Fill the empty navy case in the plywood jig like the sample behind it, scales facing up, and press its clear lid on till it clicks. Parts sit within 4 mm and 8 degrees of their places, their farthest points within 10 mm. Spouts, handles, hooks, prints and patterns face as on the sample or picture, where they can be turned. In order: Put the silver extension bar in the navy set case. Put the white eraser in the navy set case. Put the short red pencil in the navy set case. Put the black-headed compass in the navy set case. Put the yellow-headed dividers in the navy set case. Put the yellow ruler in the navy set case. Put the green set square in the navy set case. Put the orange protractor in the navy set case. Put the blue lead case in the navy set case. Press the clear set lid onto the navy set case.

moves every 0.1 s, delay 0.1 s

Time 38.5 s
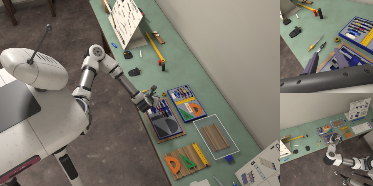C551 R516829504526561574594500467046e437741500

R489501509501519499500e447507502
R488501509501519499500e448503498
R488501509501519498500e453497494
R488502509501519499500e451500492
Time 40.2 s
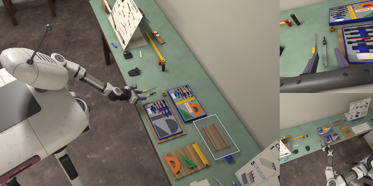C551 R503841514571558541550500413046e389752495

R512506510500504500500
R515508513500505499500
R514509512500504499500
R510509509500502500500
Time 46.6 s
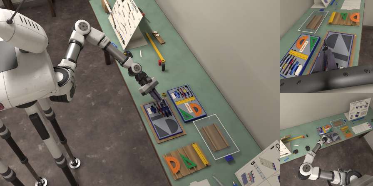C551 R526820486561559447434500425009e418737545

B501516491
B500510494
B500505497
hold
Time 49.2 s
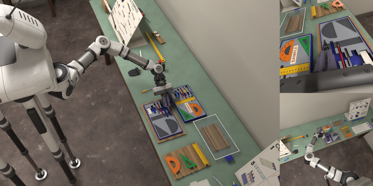C551 R539840490527560425406501466009e442765545

R500506500499499500500
R500508500e502504499
R500507500
hold
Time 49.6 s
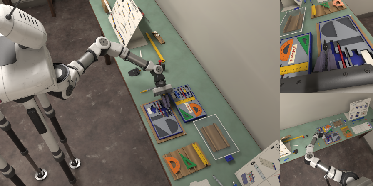C551 R539842490528559424406501466009e442766545

hold
hold
R500500500500500500505
hold
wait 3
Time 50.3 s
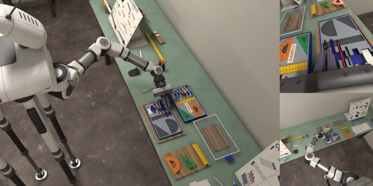C551 R539843490528559424406501466009e442766545

hold
R500497500
R500491500
R499480501500499500532
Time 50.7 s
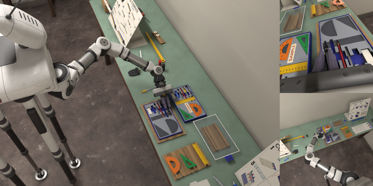C551 R539843490528559424406501466014e442766545

R498468503500497500500
R495467507500492500500
R490476511500487500500
R487487514499483500500
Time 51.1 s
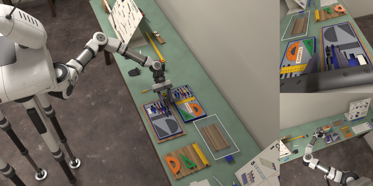C551 R538832491532559426408501460046e437758547

R487494515499481500500
R487497516500481500500
R486498516500481500500
R486499516500481500500
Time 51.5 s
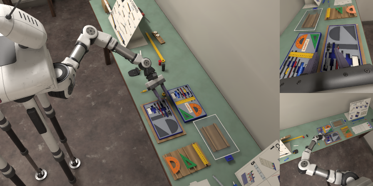C551 R532828498551559437422501437046e424750552

R486499515499481500500
R486499516499482500500
R486499516500482500500
R486499516500481500500
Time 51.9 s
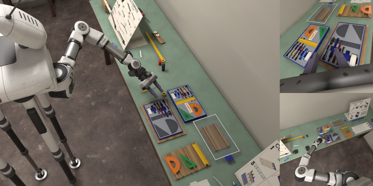C551 R526827505567558453442500418046e413745553

R486500515500481500500
R486501516500481500500
R487501516500481500500e489492499
R486501516500481500500
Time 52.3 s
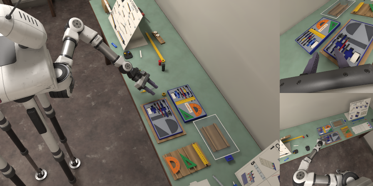C551 R520827511577558474468500405046e406739552

R486501516500482500500
R486502516500482500500
R486502516500481500500
R486502516501481500500
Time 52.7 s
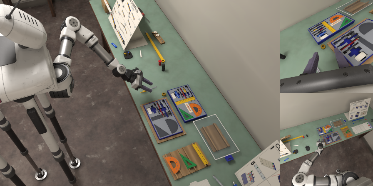C551 R514827518582558495495500400046e402737552

R486503515500481500500e492512504
R486504515500481500500e489521506
R485506516500481500500
R487514514501484500500
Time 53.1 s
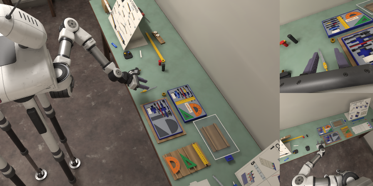C551 R508828525580558518523499403046e399741554

R490527510500487500500
R494530506500492500500
R498524502
R499513501
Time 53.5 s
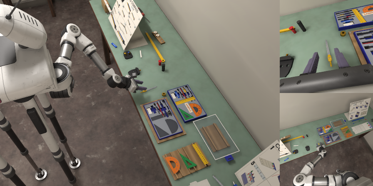C551 R503838530575557533541499409046e400753556

R500505500
R500501500500499500500
hold
R500500499500500500500
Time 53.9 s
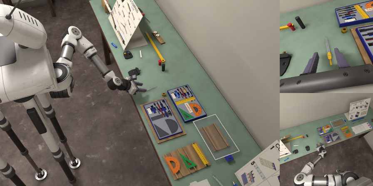C551 R503841530575557534542500409046e400756556

R502501500500500500482
R506503502
R513506505
R519509507500499500500
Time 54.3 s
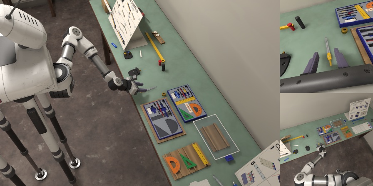C551 R504842530574557535542500409037e401757556

R520511507
R517510505
R510509503
R504508501
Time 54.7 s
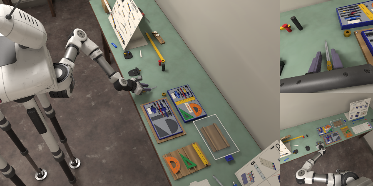C551 R512846533574557535543500410028e408761556

R500506501
R500503500
hold
hold
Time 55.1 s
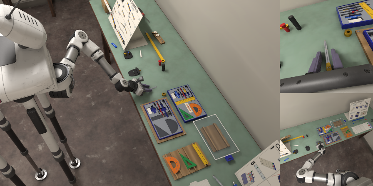C551 R513848533574557535543500410028e409763555

R500503500499500501481
hold
hold
R500503499500500500500
hold
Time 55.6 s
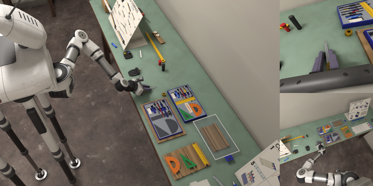C551 R513848534574557536543500410009e409762555

R501503499499500500497
hold
hold
hold
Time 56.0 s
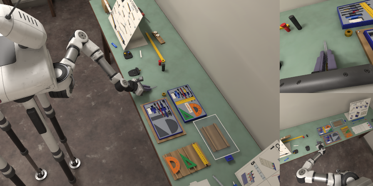C551 R513848533574557536543500410008e408763555

hold
R500496499
R500488499
R501473499500501500500
R502462497500504500500
R505461492500510500500
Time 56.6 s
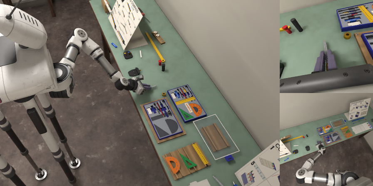C551 R513842533574557535543500410008e408758555

R508467487500515500500
R510479484500518500500
R510490483500519499500
R509496483500519499500
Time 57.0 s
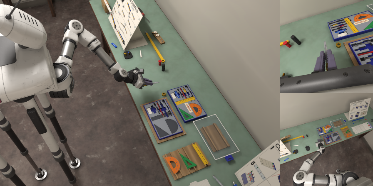C551 R516829528580557520525500403008e405743554

R509498483500519499500
R509498482500520499500
R509498482499520499500
R509499482499519499500
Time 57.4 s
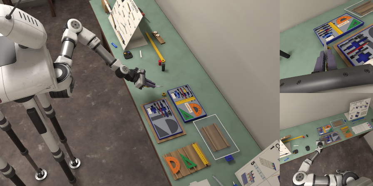C551 R520827521583556497496500400008e404742553

R508499482500519500500
R508499482500519500500
R508499483500519499500
R508500483500519499500
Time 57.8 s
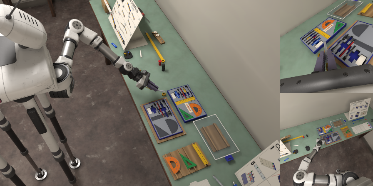C551 R524827513579556474468500405008e407743554

R508500482499519499500
R508501482499520500500
R507501482500520500500
R507501482500519499500
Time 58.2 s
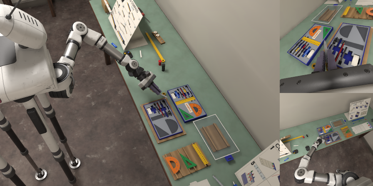C551 R527827505568555452442500418008e412748554

R507502482500519499500
R507502482499519499500
R507502482499519500500e526511494
R506503482500519500500e528508492
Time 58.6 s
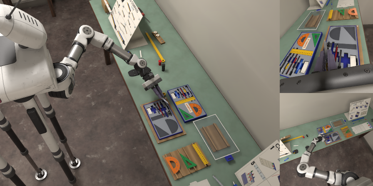C551 R530828497552554434422500438008e421753553

R506506483500518499500e528511491
R505518486500515499500
R504528489500512500500
R502526494500507500500
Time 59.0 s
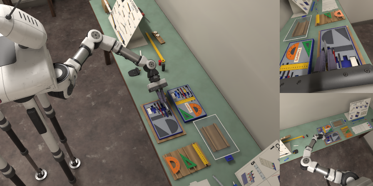C551 R533832490534554423408501460008e433759549

R501518498
R500509500
hold
hold
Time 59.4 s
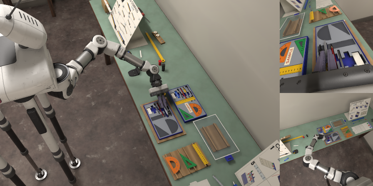C551 R533840489529554421406501466008e437766547

hold
R500503500
R501507500
R501509500
R500509500
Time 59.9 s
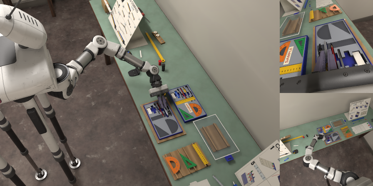C551 R533841489529554421406501466008e437767547

R500507500
R500505500
hold
hold
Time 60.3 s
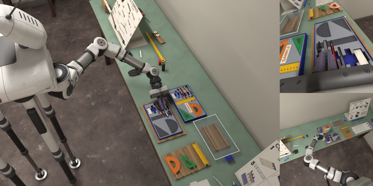C551 R533844489529554421406501466008e437769547

hold
R500500500500500501506
hold
hold
hold
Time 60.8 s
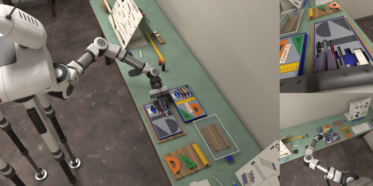C551 R533845489529554421406500466008e438769547

hold
hold
R500497500
R500491500
R501481499500500500528e500485501
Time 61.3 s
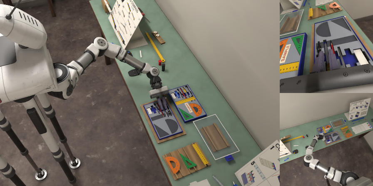C551 R533844489529554421406500466014e438769547

R502469497e498477502
R508465487e504476498
R517471474500499500500e515480492
R524481461
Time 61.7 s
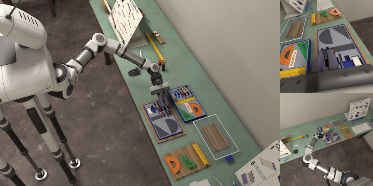C551 R535833487529554421406500466023e438761547

R528490456501499500500
R530495454501498500500
R530497454
R529499454501498500500e533497473
